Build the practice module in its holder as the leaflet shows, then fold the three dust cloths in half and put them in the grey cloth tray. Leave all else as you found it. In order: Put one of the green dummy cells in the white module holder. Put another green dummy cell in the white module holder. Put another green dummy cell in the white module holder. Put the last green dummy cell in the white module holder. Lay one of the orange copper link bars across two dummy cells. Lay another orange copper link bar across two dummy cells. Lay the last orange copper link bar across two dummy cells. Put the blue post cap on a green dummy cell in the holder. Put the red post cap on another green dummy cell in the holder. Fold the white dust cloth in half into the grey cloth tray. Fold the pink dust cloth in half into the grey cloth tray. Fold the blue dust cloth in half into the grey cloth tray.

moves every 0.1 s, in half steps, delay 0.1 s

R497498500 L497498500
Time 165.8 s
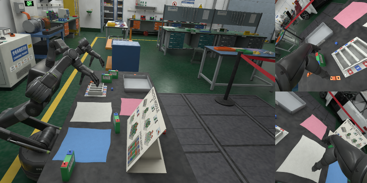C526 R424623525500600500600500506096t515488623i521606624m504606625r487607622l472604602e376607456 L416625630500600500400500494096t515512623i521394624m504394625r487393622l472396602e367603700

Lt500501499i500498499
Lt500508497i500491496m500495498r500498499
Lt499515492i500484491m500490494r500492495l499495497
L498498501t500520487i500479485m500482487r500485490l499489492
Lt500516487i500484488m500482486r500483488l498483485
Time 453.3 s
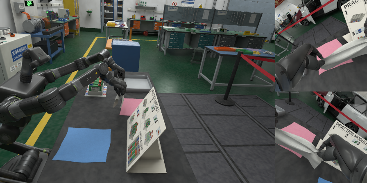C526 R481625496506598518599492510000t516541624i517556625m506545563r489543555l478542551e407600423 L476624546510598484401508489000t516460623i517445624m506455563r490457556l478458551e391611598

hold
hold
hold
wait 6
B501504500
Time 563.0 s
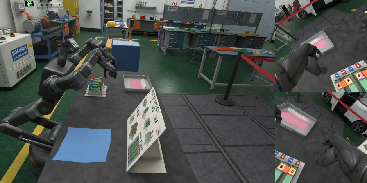C526 R454627568497598517600502509033t515514624i515580625m506543574r490540566l479539559e415601486 L450627619500598483400498492033t515486624i515420625m506457574r490460566l478461559e389591698

B490434497
B490431497
R498498497 B489429497
B489427497
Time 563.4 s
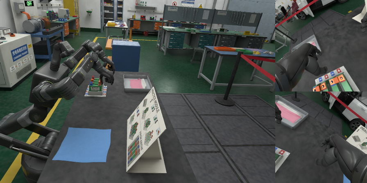C526 R453627539497598517600502508033t515514624i515580625m506543574r490540566l479539559e413601457 L449627589500598483400498493033t515486624i515420625m506457574r490460566l478461559e388591670

B489426497
B489424497
B489425497
B489425497
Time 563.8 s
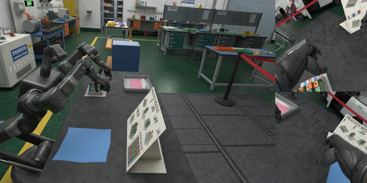C526 R450627506497598517600502507033t515514624i515580625m506543574r490540566l479539559e410601425 L447627556499598483400498493033t515486624i515420625m506457574r490460566l478461559e387591638

B489427497
B489427497
B489430497
B490432498
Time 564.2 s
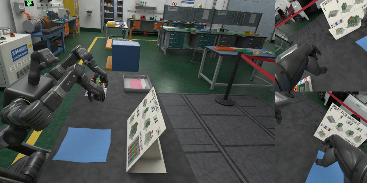C526 R447627474497598518600502506033t515514624i515580625m506543574r490540566l479539559e406601393 L444627524499599483400498494033t515486624i515420625m506457574r490460566l478461559e385591606

B490435498
B491439498
B492443497
B493448498
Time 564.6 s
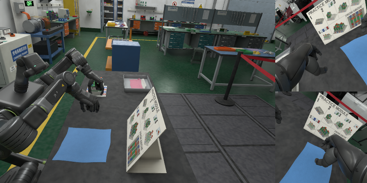C526 R444627446497598518600502505033t515514624i515580625m506543574r490540566l479539559e403601365 L442627496499599483400498495033t515486624i515420625m506457574r490460566l478461559e383591578

B493453498
B493458499
B494464498
B496469499
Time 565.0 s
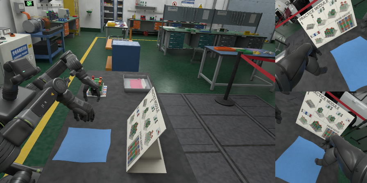C526 R442627426497598518600502505033t515514624i515580625m506543574r490540566l479539559e400601344 L440627476499599483400498495033t515486624i515420625m506457574r490460566l478461559e382591557

B497475499
B497481500
B498488499
hold
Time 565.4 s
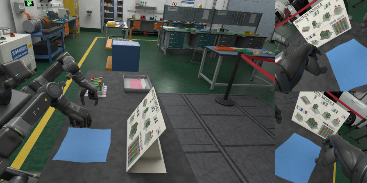C526 R442627416497598518600502505033t515514624i515580625m506543574r490540566l479539559e399601333 L439627466499599483400498496033t515486624i515420625m506457574r490460566l478461559e381591546

hold
hold
hold
hold
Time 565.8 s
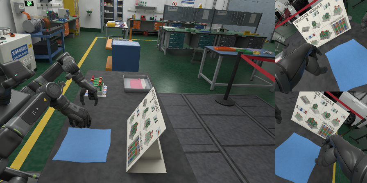C526 R441627416497598517600502505033t515514624i515580625m506543574r490540566l479539559e399601331 L439627466499598483400498496033t515486624i515420625m506457574r490460566l478461559e381591545

R496512495 L496512495
R496530495t500501500i500499500 L496530495t500499500i500501500
R495554491500502500500t501506500i501495500m500500499r500500499l500500499 L498554494500502500500
R494566489t500502500i500498500m500500501r500500499l500500501 L498566491i500502500
